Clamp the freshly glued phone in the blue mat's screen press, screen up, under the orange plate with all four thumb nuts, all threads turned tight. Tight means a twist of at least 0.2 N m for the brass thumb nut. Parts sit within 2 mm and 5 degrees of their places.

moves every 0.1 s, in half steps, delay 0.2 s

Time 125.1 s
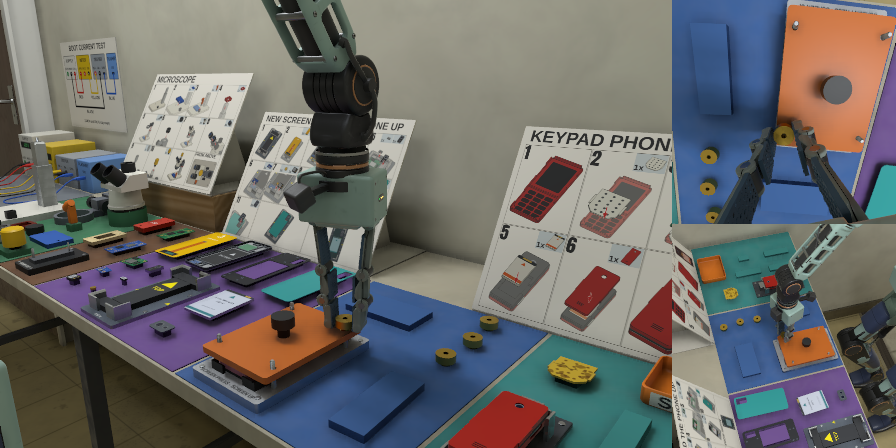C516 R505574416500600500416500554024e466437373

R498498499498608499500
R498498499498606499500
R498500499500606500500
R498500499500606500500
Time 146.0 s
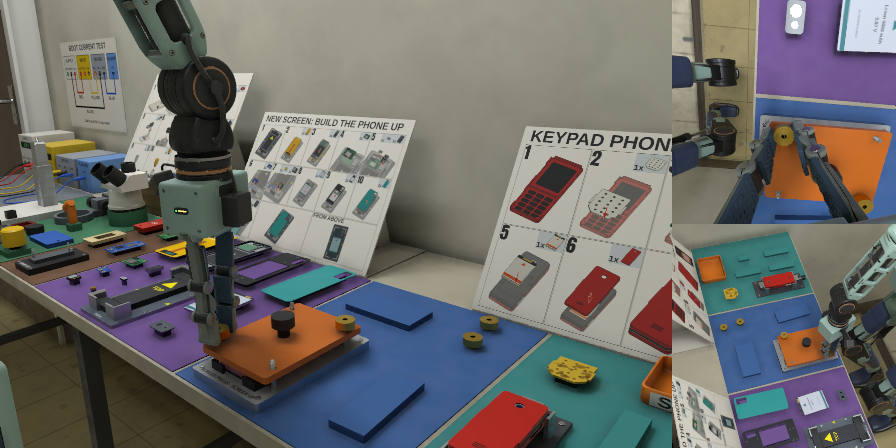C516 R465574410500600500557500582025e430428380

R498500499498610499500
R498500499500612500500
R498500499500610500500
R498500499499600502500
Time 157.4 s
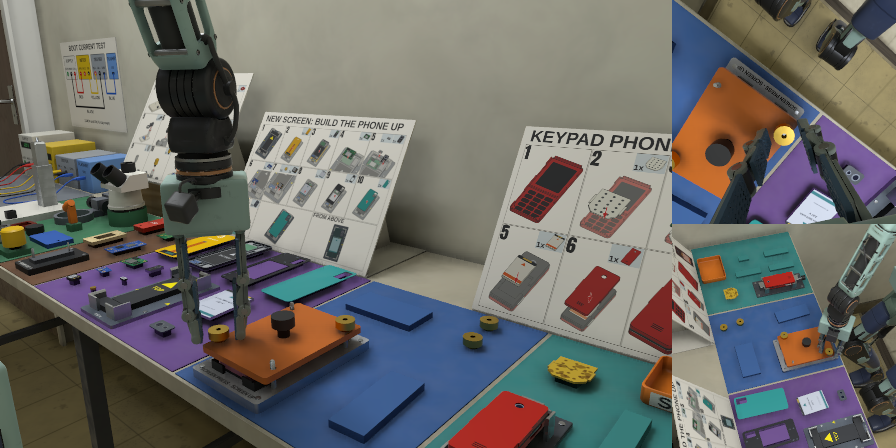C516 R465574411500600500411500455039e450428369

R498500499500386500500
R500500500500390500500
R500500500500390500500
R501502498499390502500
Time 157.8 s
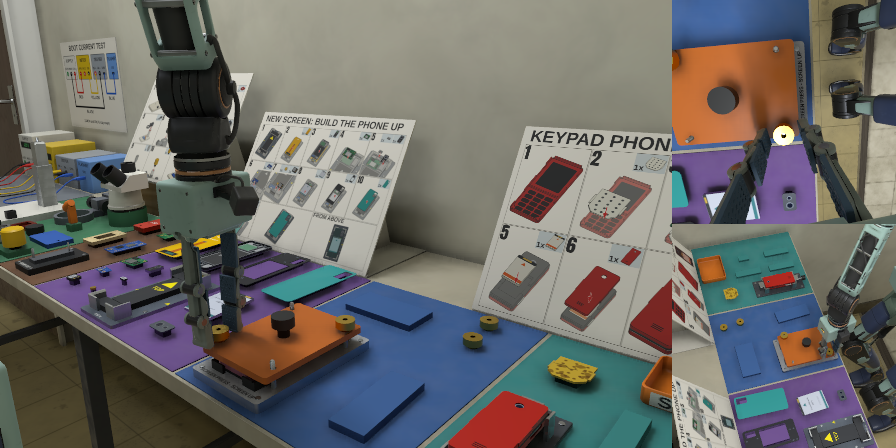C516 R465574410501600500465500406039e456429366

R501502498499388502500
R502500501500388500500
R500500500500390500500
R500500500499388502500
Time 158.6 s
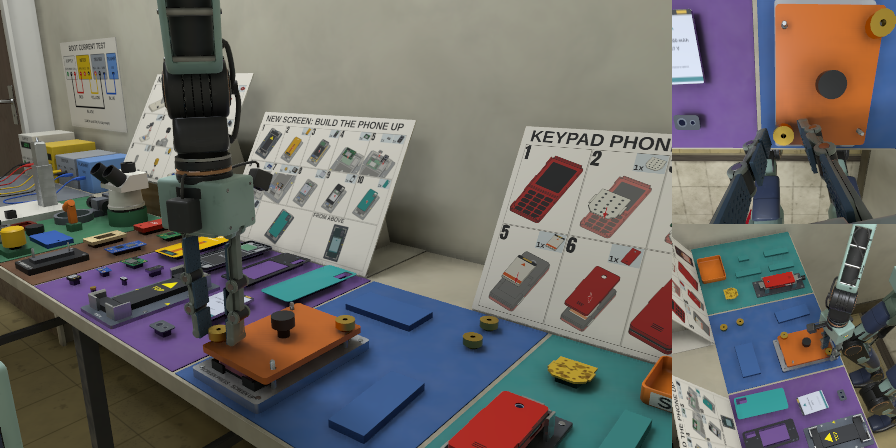C516 R465574410500600500595500470039e472434357

hold
hold
hold
R500500500500522500461
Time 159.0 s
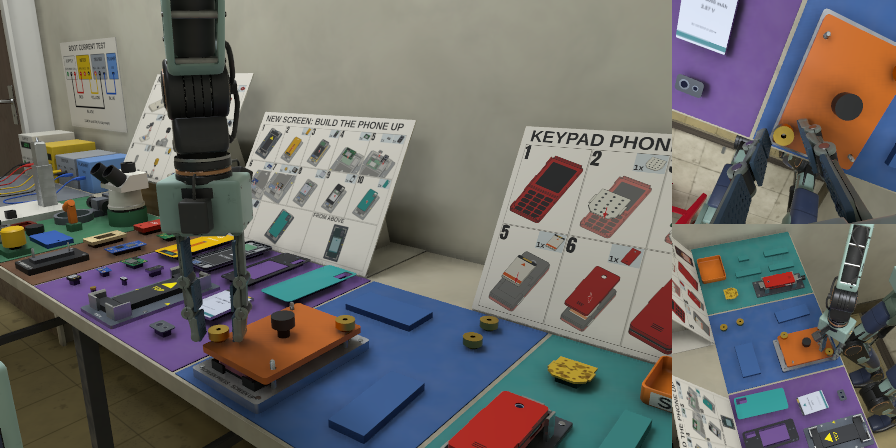C516 R465574410500600500600500491039e474436356

R500500500500546500500
R500500500500576500500
R500500500500600500500
R500500500500610500500
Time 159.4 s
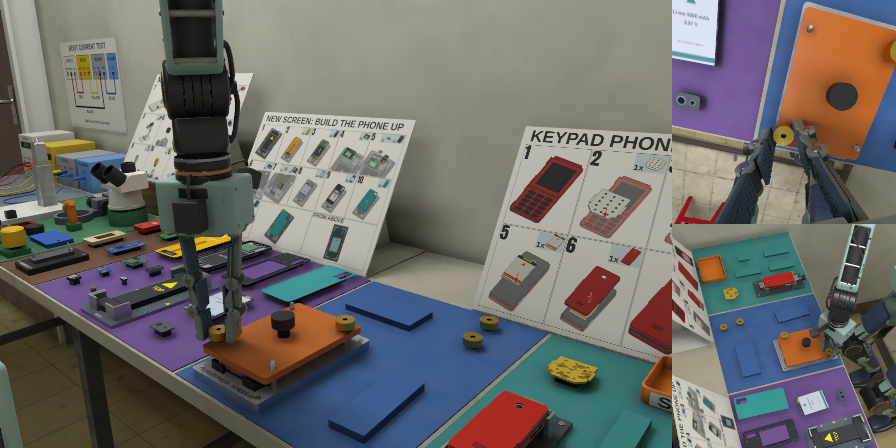C516 R465574410500600500591500459024e470434358

R500500500500610500500
R500500500500612500500
R500500500501612498500
R500500500499612497500
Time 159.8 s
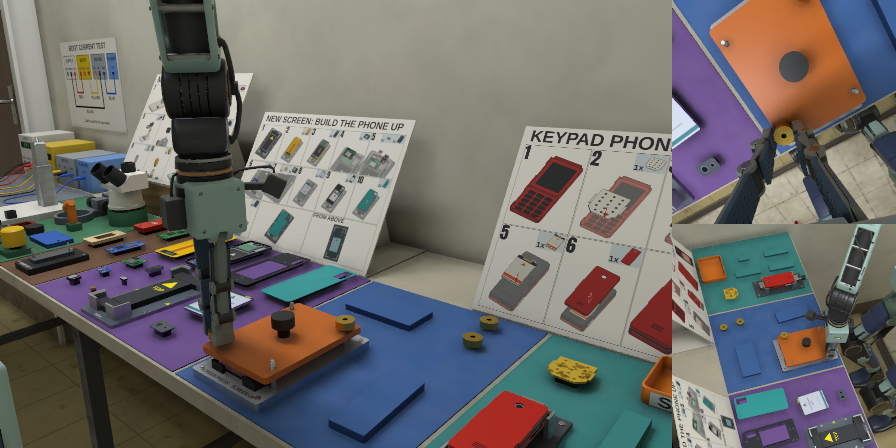C516 R465574410500600500532500405023e463431362

R500500500500610500500
R500500500500612500500
R500500500498610499500
R500500500498612499500
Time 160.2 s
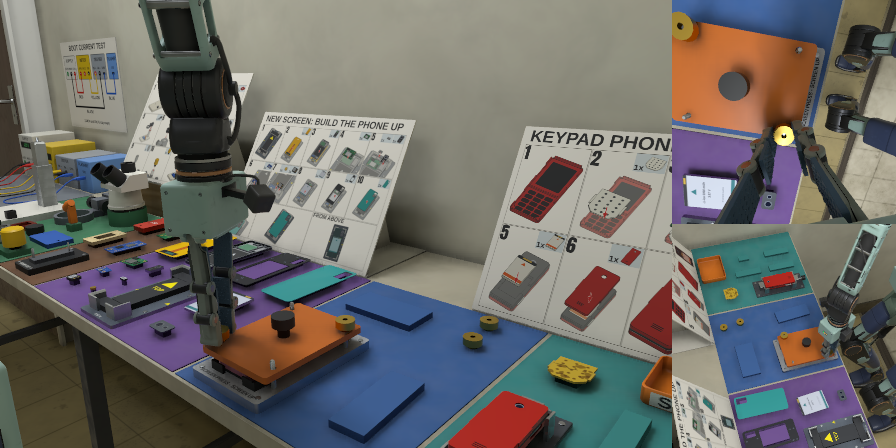C516 R465574410500600500442500419023e456428366

R500500500498610499500
R500500500500610500500
R500500500500612500500
R500500500500610500500
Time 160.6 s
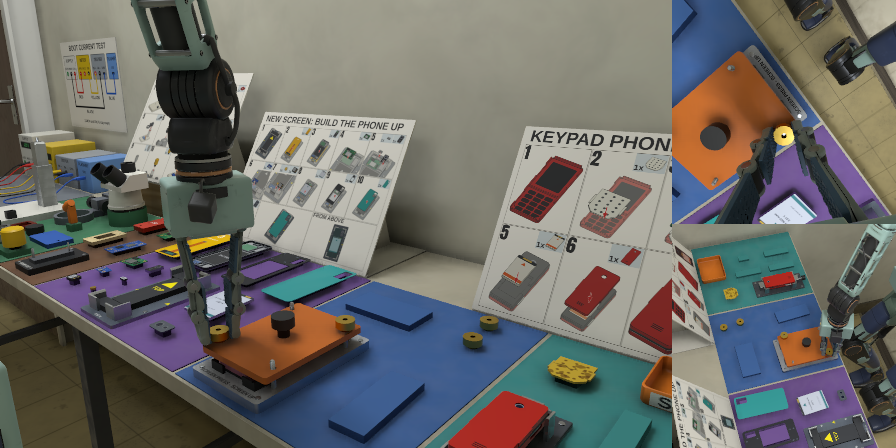C516 R465574410500600500402500478023e449427369

R500500500500610500500
R500500500500612500500
R500500500498612499500
R500500500498614499500
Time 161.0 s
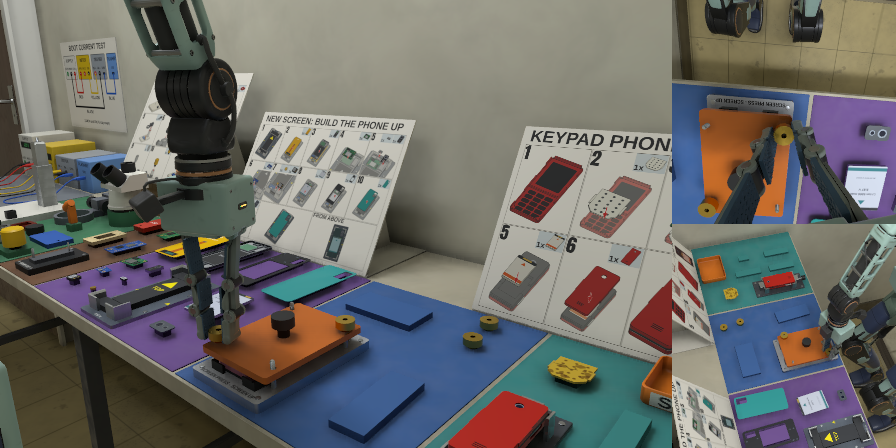C516 R465574410500600500418500557023e443427373

R500500500500610500500
R500500500500610500500
R500500500500612500500e464504522
R500500500498612499500
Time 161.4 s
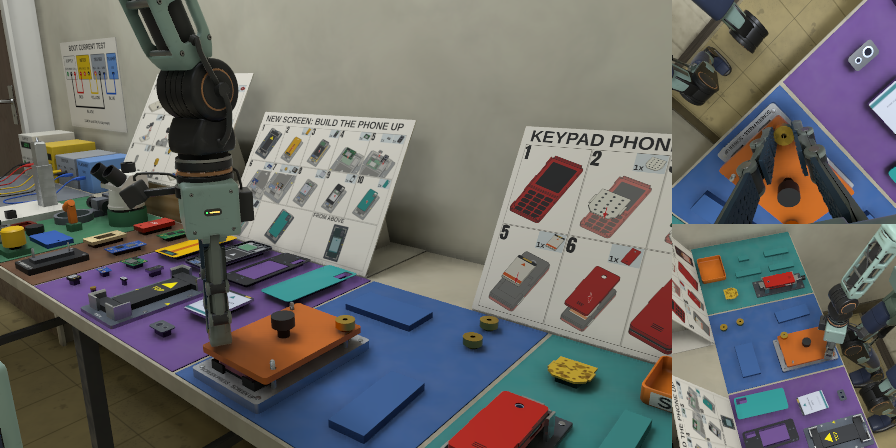C516 R465574410500600500498500600023e438427376

R500500500498612499500
R500500500498610499500
R500500500498612499500
R500500500500612500500
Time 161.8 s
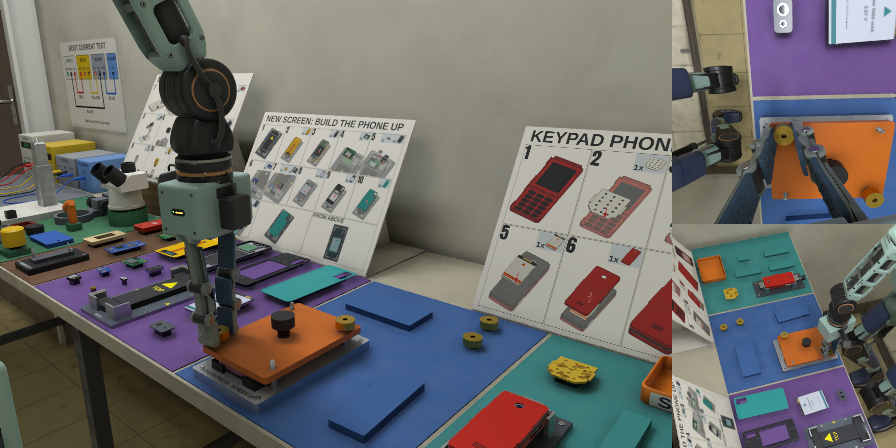C516 R465574410500600500565500576023e430429381

R500500500500610500500
R500500500498612499500
R500500500498610499500
R500500500500598500500
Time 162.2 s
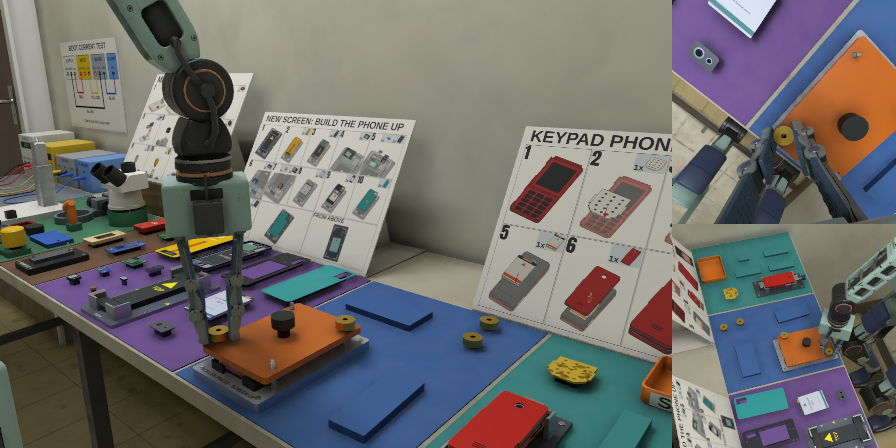C516 R465574410500600500600500502023e423431385

R500500500500582500500
R500500500500548500500
hold
R500500500500502500500
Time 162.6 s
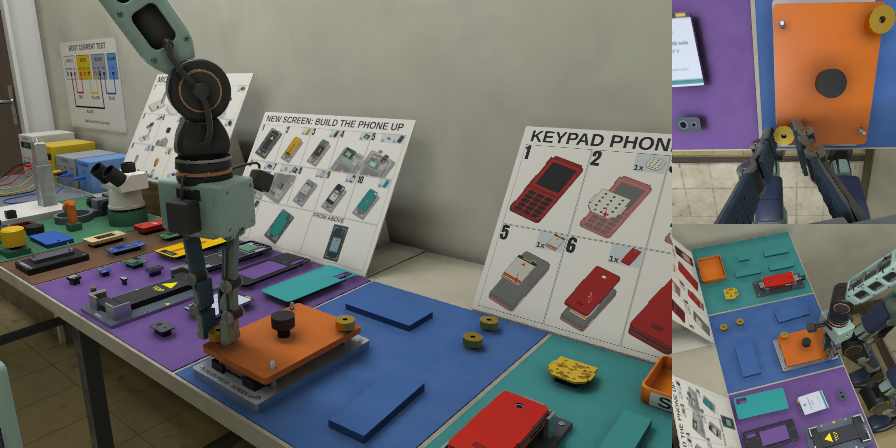C516 R465574410500600500585500447023e418433388

hold
R500500500500496500516
R500500500500478500500
R500500500500456500500
R501500498500426500500
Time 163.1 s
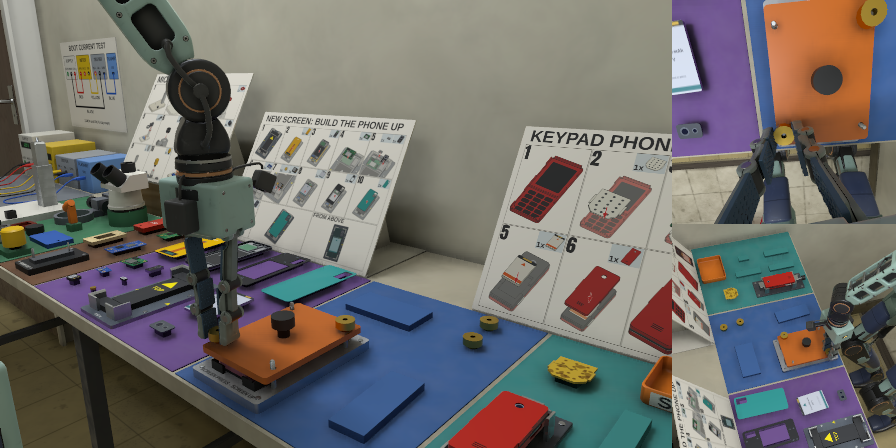C516 R465574410500600500586500449026e418433388

R500500500500400500500
R500500500500390500500
R500500500500388500500
R500500500500388500500
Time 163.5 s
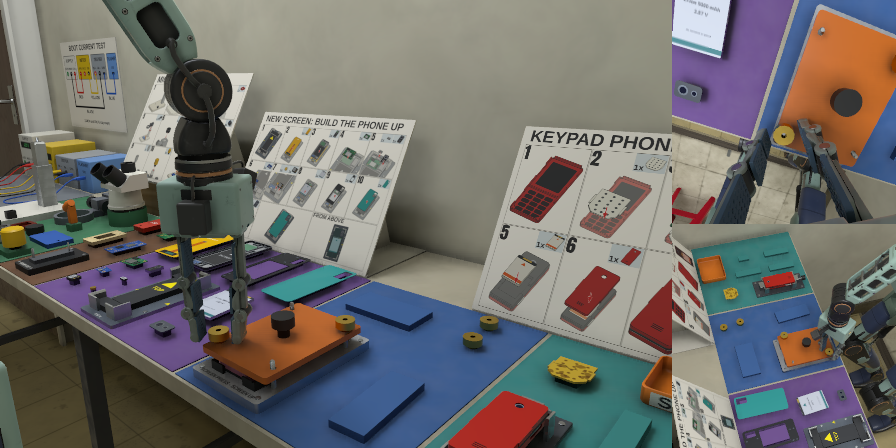C516 R465574410500600500599500517039e424430384

R500500500500388500500
R500500500499390502500
R500500500499390502500
R502500501502390501500
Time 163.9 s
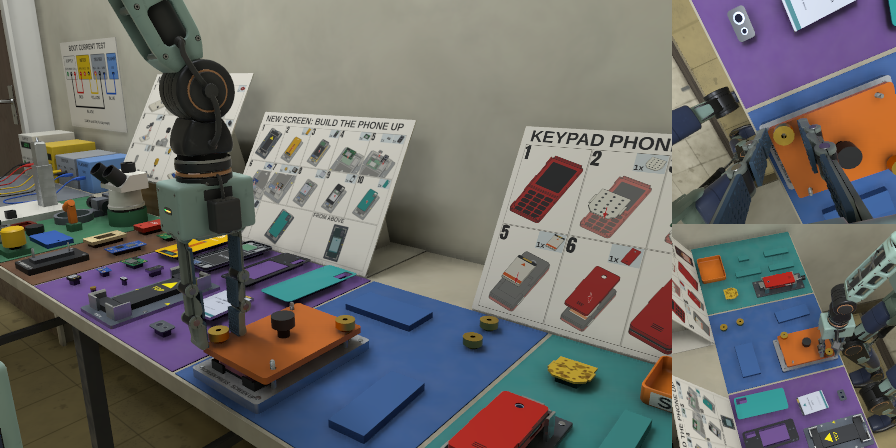C516 R465574410500600500553500585039e431428380

R500498500502388501500
R500498500500388500500
R500500500500388500500
R500500500499392502500
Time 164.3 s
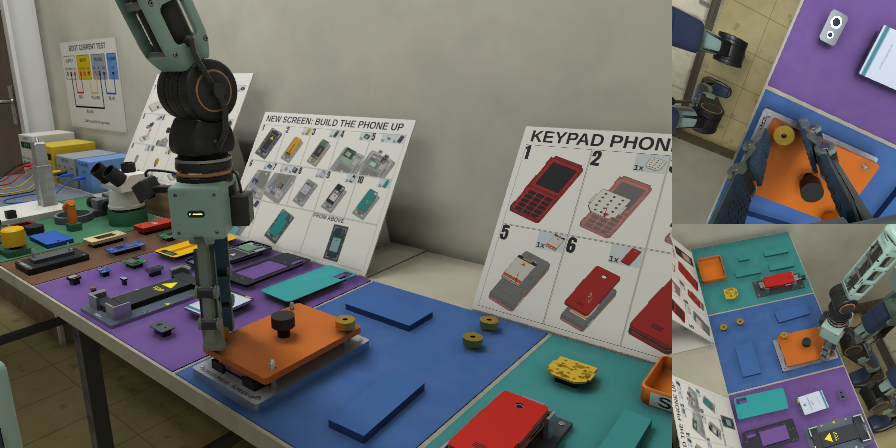C516 R465574410500600500483500599039e438427376

R500500500499390502500
R500500500500402500500
R500500500500420500500
R500500500500454500500
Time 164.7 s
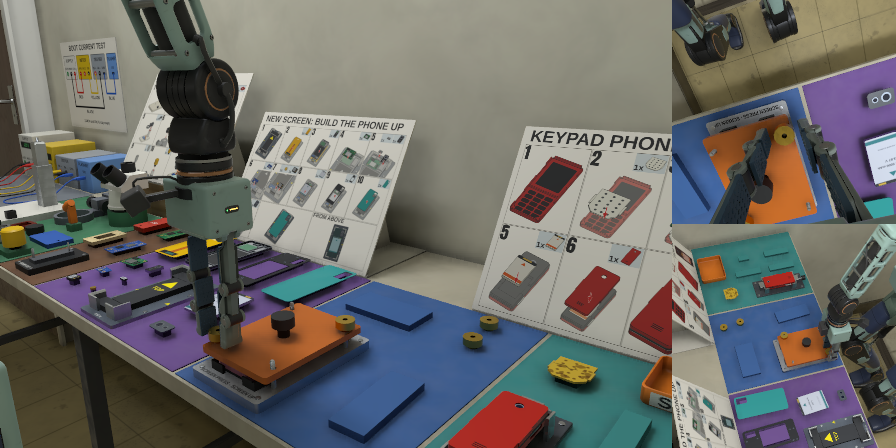C516 R465574410500600500416500555039e443427373

R500500500500484500500
hold
hold
R500500500500522500461
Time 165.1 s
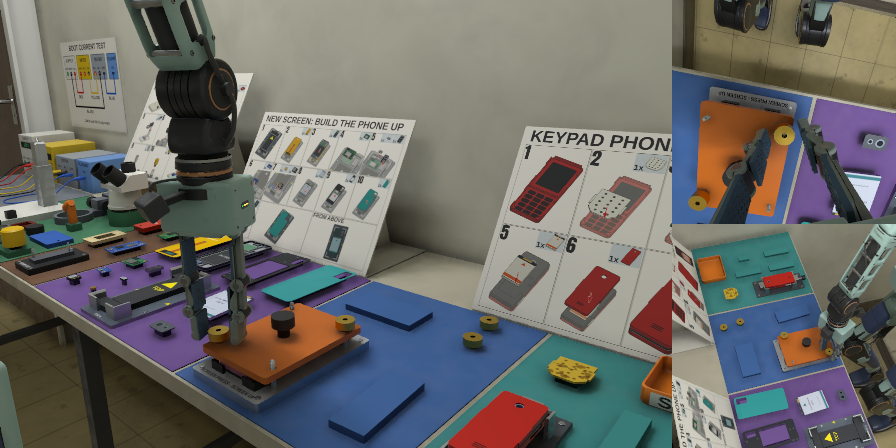C516 R465574410500600500404500529039e445427372

R500500500500548500500
R500500500500576500500
R500500500500600500500
R500500500500608500500
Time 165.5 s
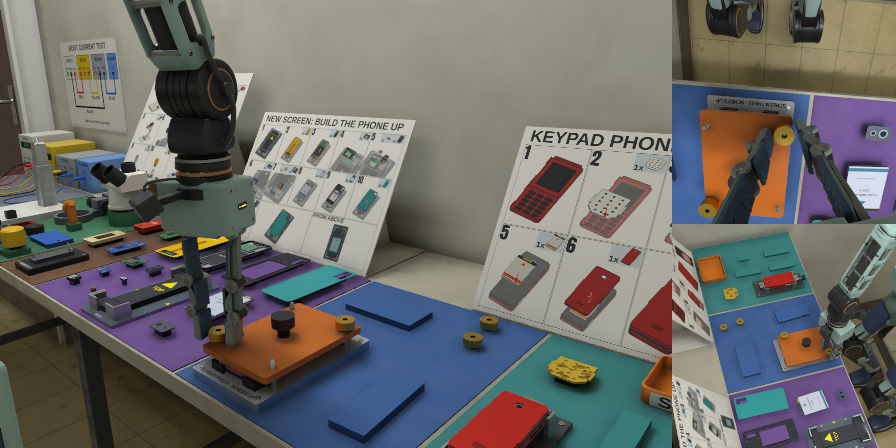C516 R465574410500600500419500559024e443427374

R500500500500610500500
R500500500500612500500
R500500500500614500500
R500500500498612499500
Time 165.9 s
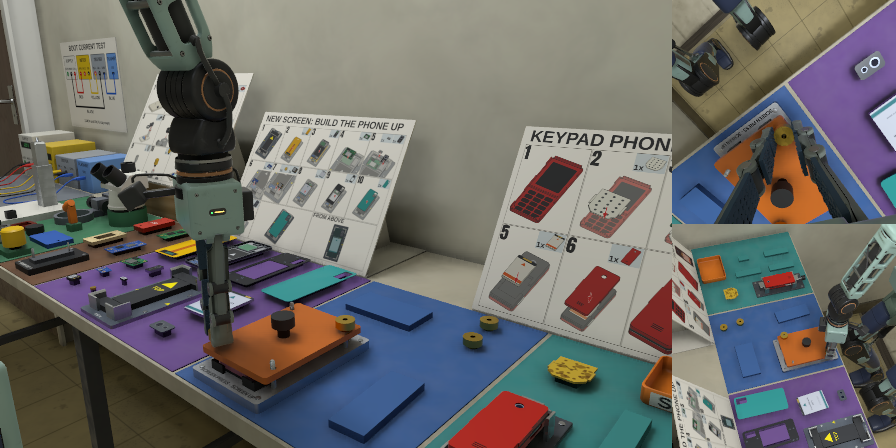C516 R465574410500600500488500599023e437427377

R501500498498612499500
R501500498498610499500
R501500498498610499500
R501500498498610499500
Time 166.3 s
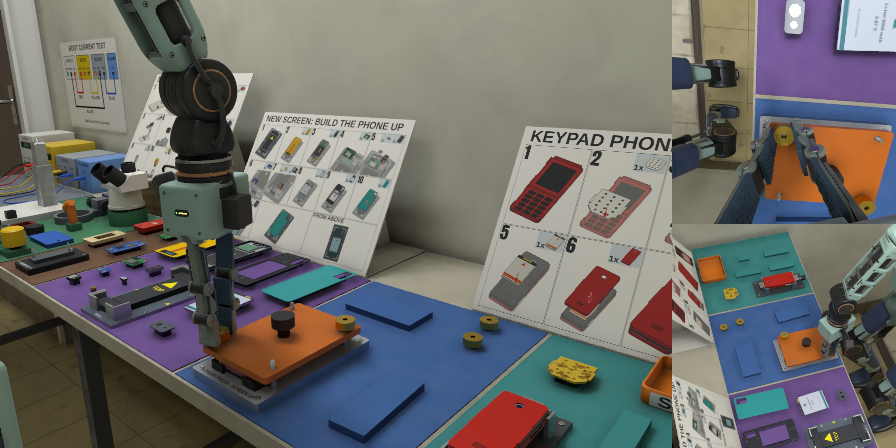C516 R465574410500600501566500575023e431428381

R501500498498610499500
R501500498498612499500
R501500498497610501500
R501500498497612501500
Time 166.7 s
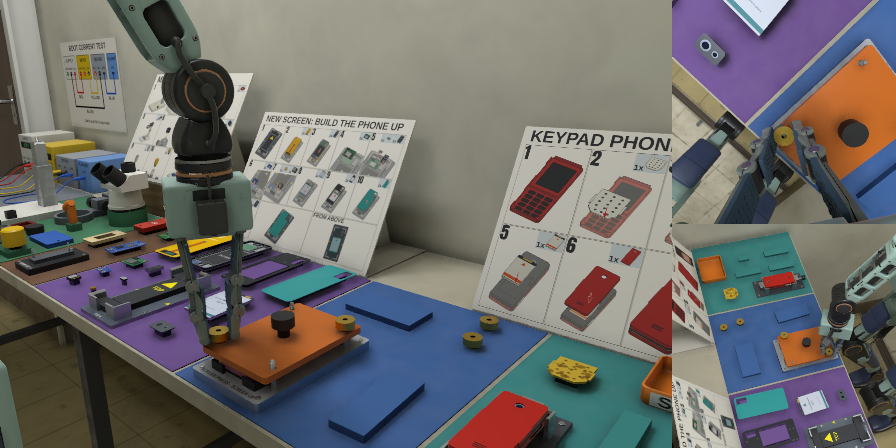C516 R465574410500600501599500513023e423430385

R501502498497610501500
R501500498498598499500
R500500500498580499500
R500500500498548499500
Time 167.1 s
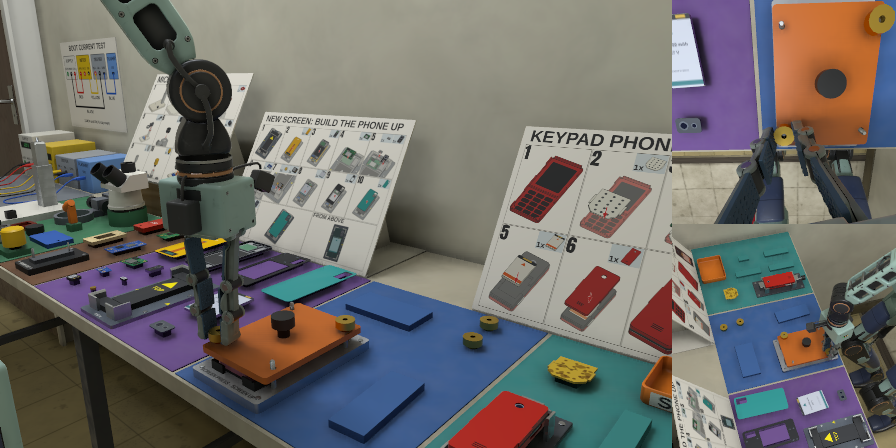C516 R465574410500600501571500430023e416434389

hold
hold
hold
R500500500500478500516
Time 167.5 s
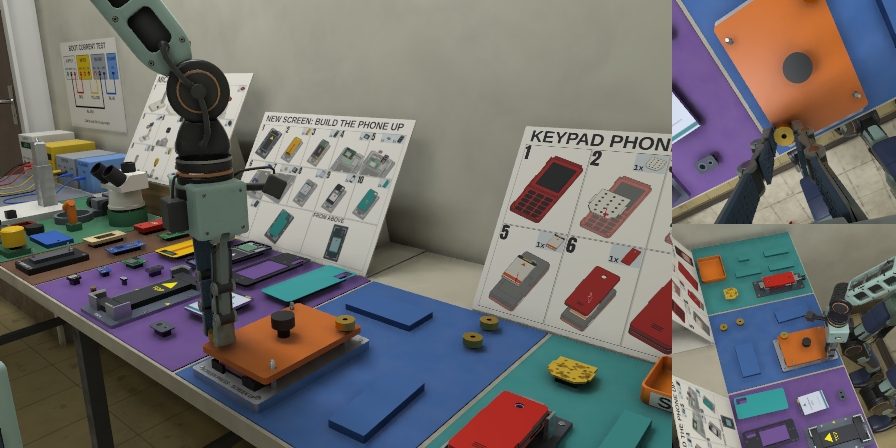C516 R465574410500600500555500416023e414435390

R500500500500452500500
R498500499498424499500
R499500497500402500500
R501500498500390500500
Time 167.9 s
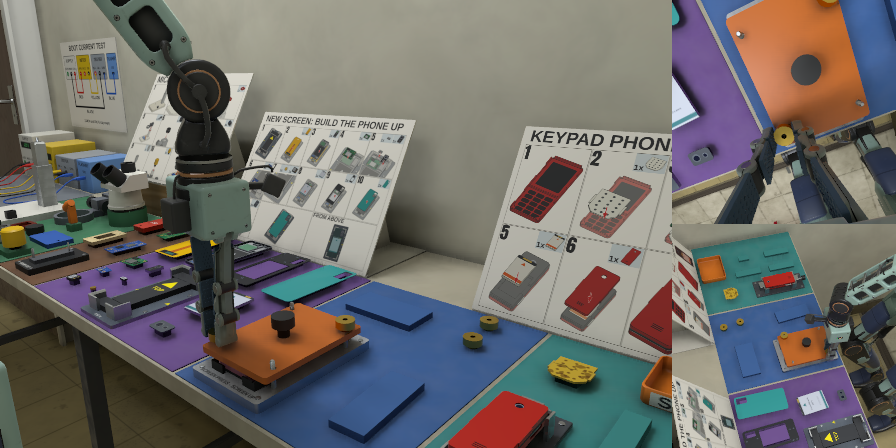C516 R465574410500600500579500439023e417433389

R501500498500388500500
R500500500500390500500
R500500500500390500500
R500500500499388502500
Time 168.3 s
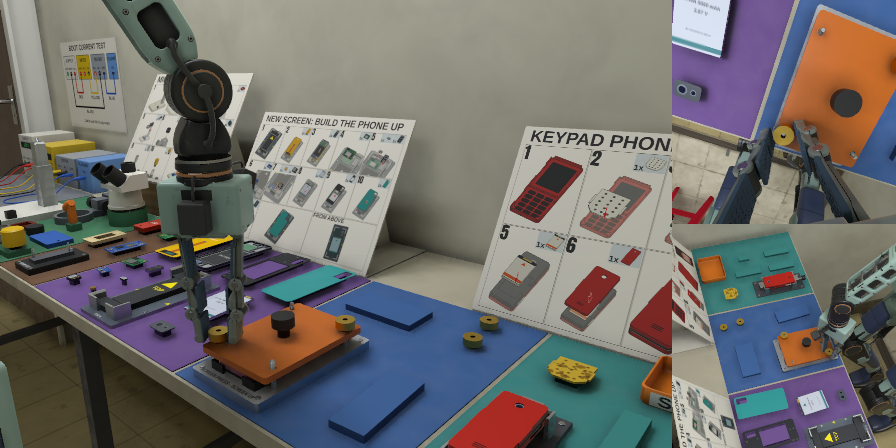C516 R465574410501600500600499506039e424430384

R500500500501388503500
R499500502502386501500
R500500500500390500500
R500500500500390500500
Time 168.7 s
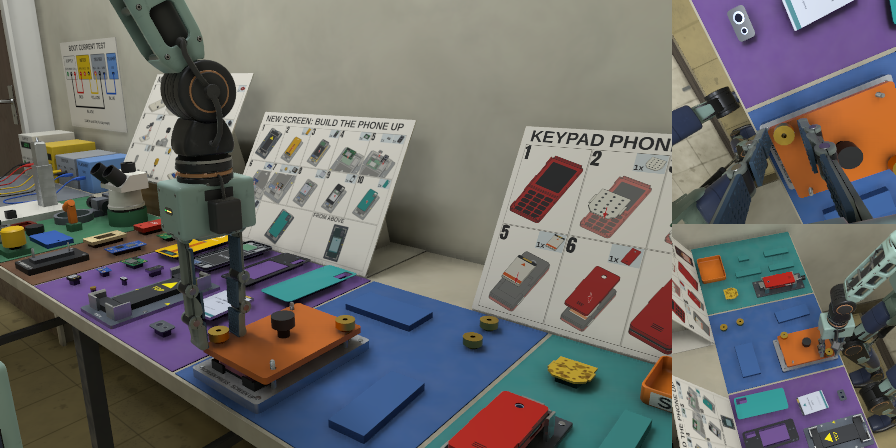C516 R465574410500600500562500579039e432428380

R500500500500388500500
R500498500500390500500
R500500500499392502500
R500500500499404502500
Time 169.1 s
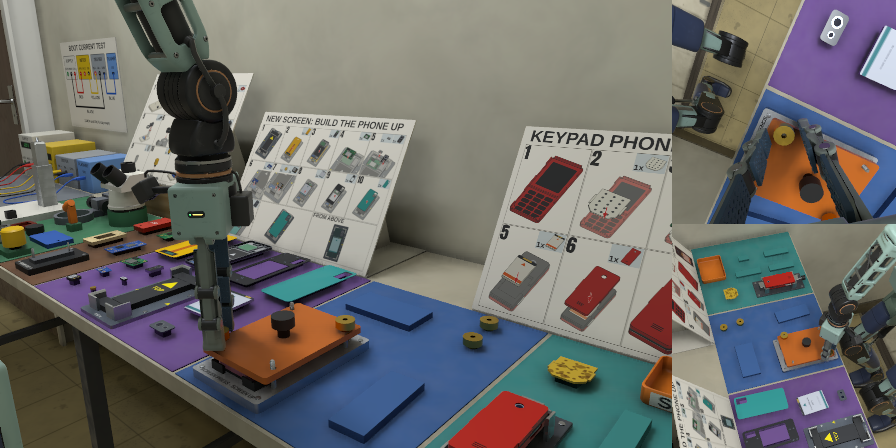C516 R465574410501600500473500596039e438427377

R500500500500420500500
R500500500500452500500
hold
hold
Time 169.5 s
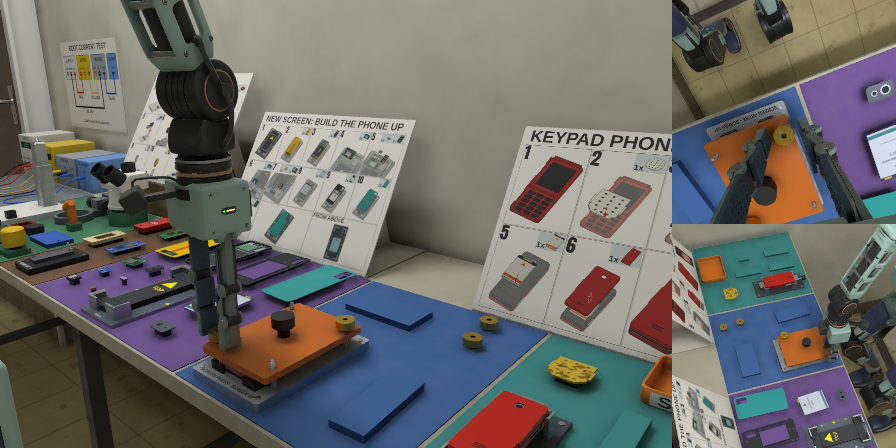C516 R465574410500600500425500566039e442427374

R500500500500500500500
hold
R500500500500504500461
R500500500500522500500
R500500500500544500500
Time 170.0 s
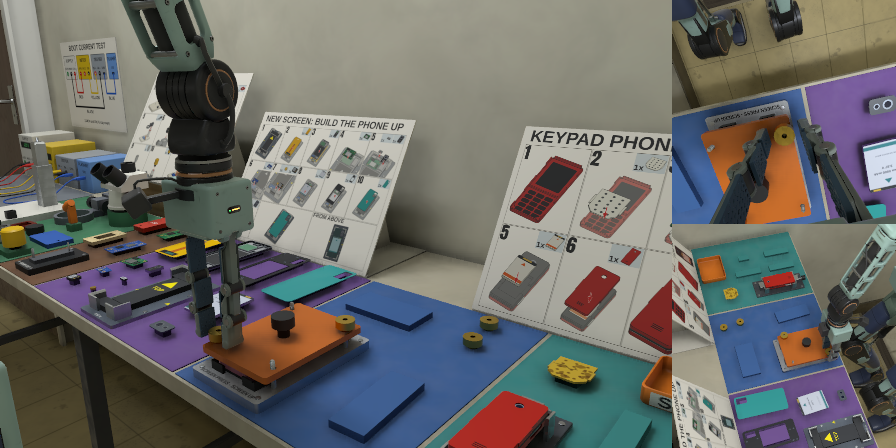C516 R465574410500600500425500566039e442427374

R500500500500566500500
R500500500500580500500
R500500500500588500500
R500500500500588500500
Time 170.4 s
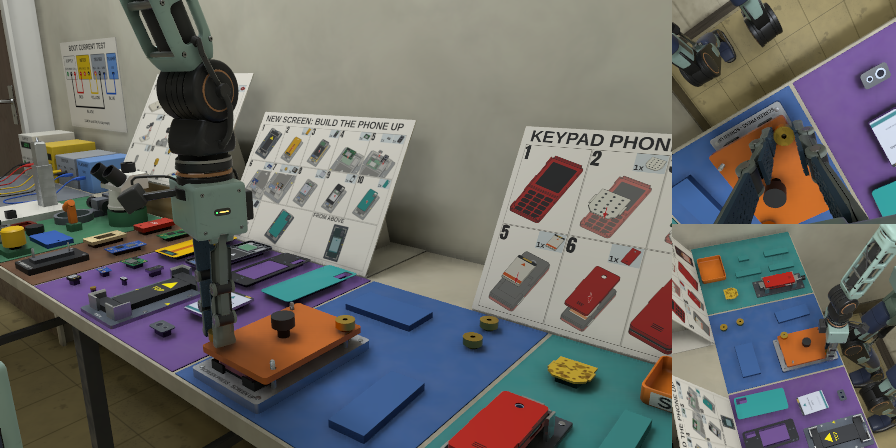C516 R465574410500600500462500592025e439427376

R500500500500588500500
R500500500500588500500
R500500500500574500500
R500500500498558499500
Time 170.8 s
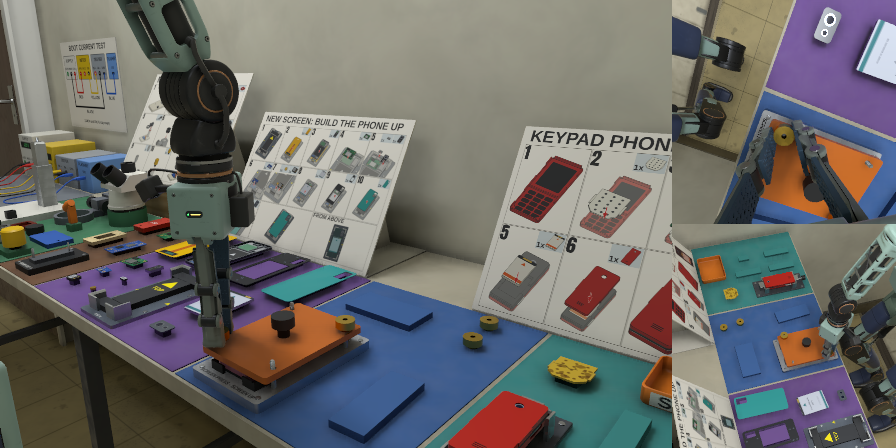C516 R465574410500600500527500596025e434428379

R500500500498552499500
R500500500500550500500
R501500498500550500500
R500500500498550499500
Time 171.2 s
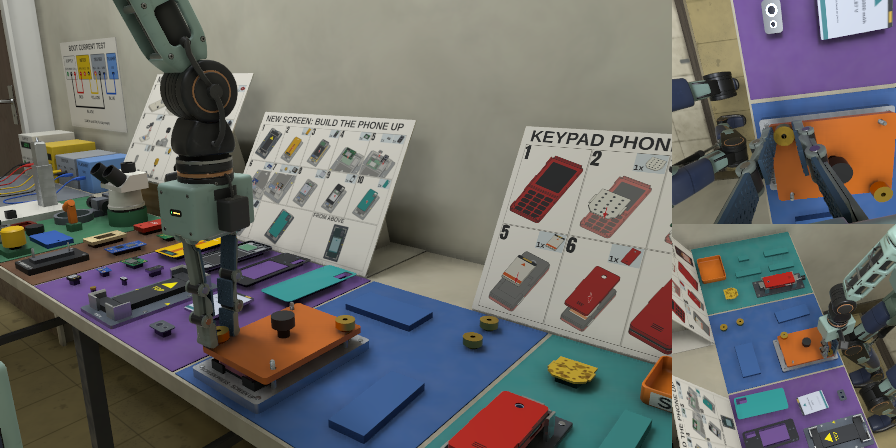C516 R465574410500600500564500577025e431429381

R500500500498550499500
R500500500500550500500
R501500498500550500500
R500500500498550499500
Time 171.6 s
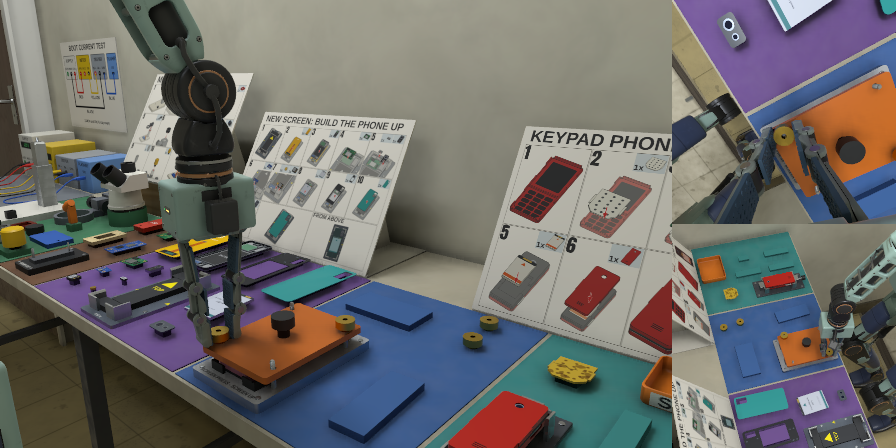C516 R465574410500600500590500543025e428429383

R500500500498550499500
R500500500500550500500
R501500498500552500500
R500500500500552500500
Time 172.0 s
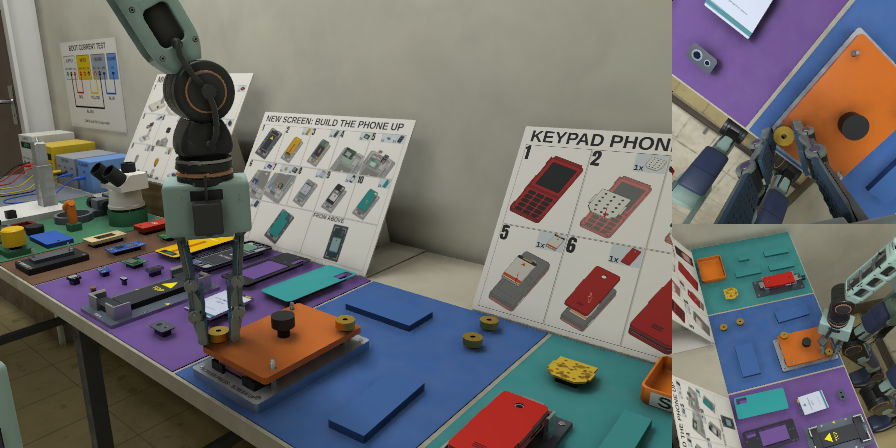C516 R465574410500600500600500507025e425430384

R500500500498550499500
R500500500498550499500
R500500500500550500500
R501500498500550500500
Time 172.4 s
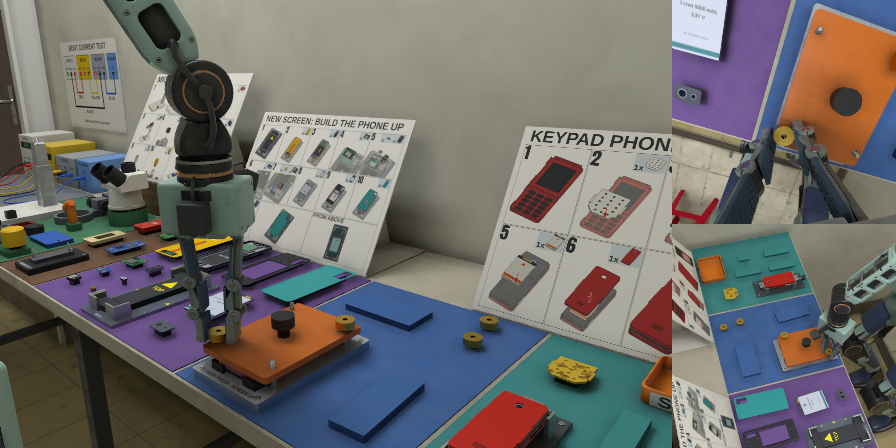C516 R465574410500600500596500473025e421432387

R500500500500552500500
R500500500500550500500
R500500500500552500500e475512513
R500500500500548500500
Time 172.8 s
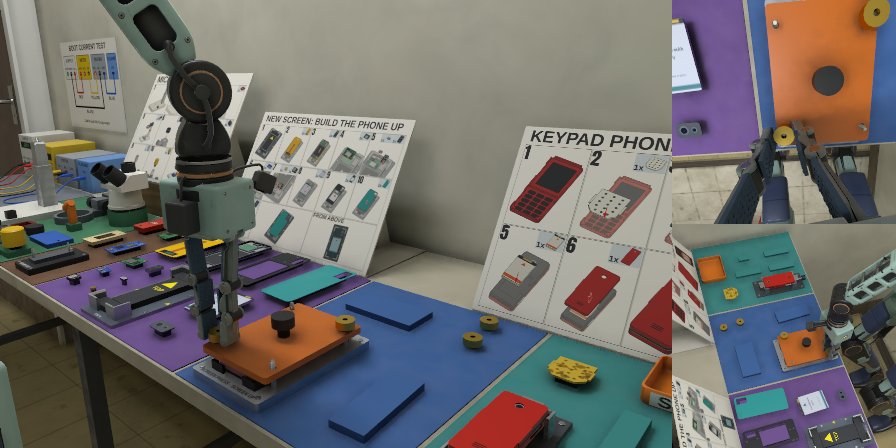C516 R465574410500600500580500440023e418433389

R500498500498530499500
hold
hold
hold
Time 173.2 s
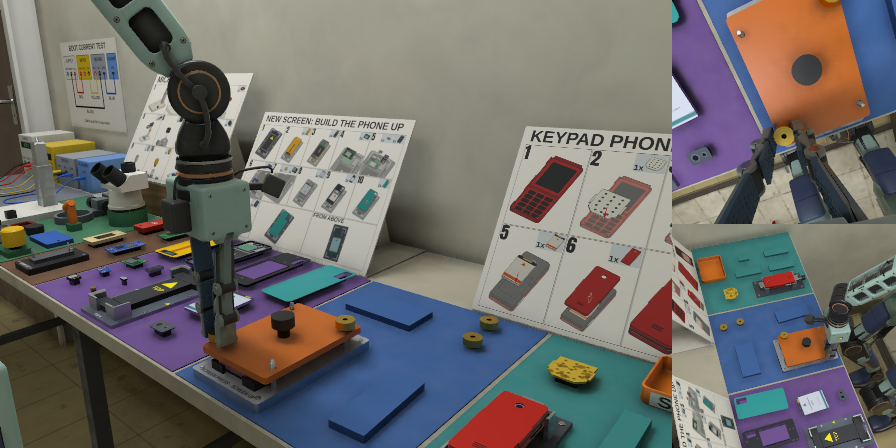C516 R465574410500600500564500423023e414435390

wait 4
R500498500500480500516
R500496500500454500500
R501498498500426500500
R499500497500404500500
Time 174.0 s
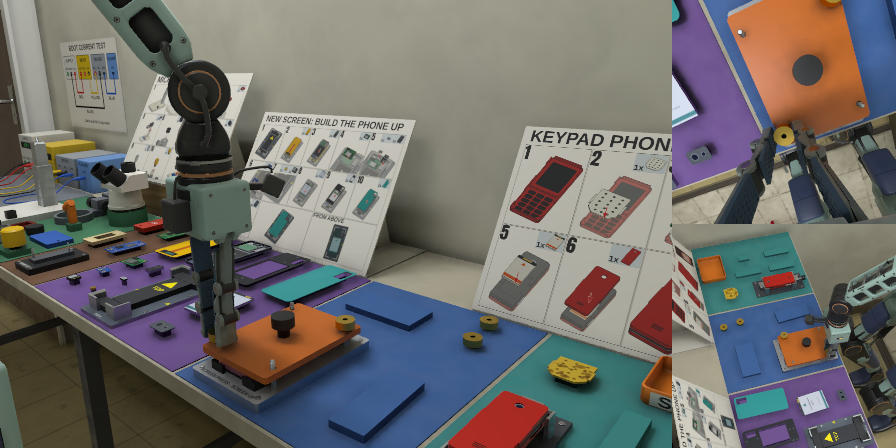C516 R465574410500600500576500434037e416434389

R500500500502394501500
R500500500502392501500
R500500500500390500500
R500500500500396500500
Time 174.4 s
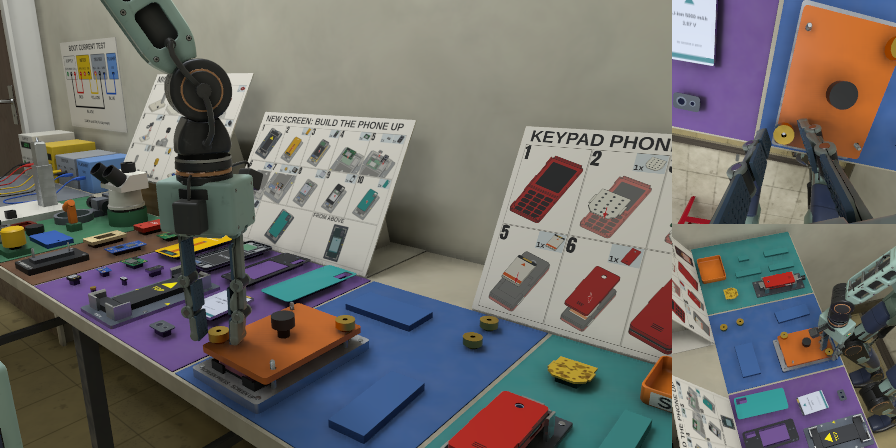C516 R465574410500600500600500504039e423431385

R500500500500420500500
R500500500500448500500
R498500499500474500500
R500500500
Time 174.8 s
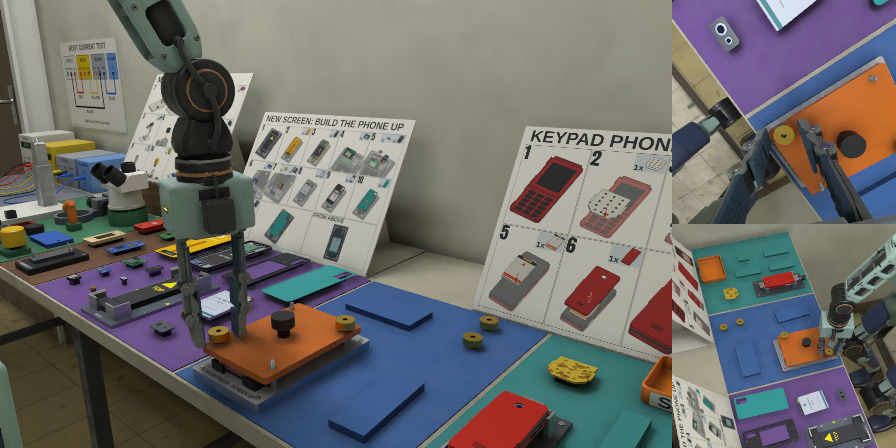C516 R465574410501600500579500561039e428429382

hold
hold
hold
hold
hold
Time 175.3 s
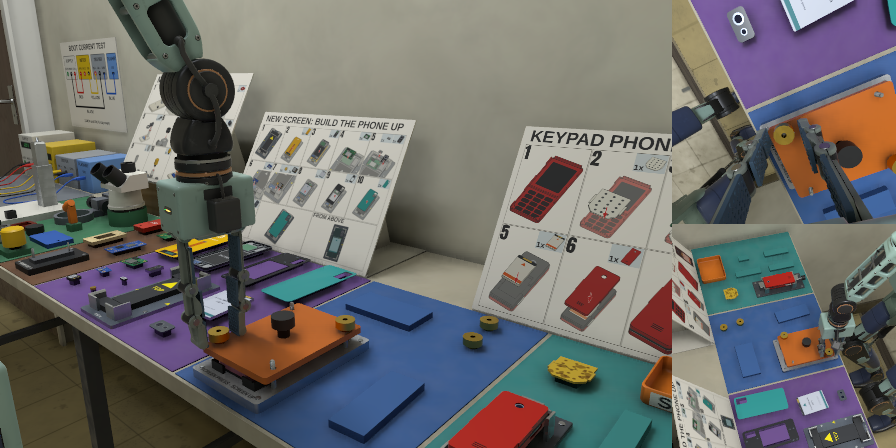C516 R465574410501600500577500563039e428429382

R500502500
hold
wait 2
R500500500500506500461
R500500500500516500500
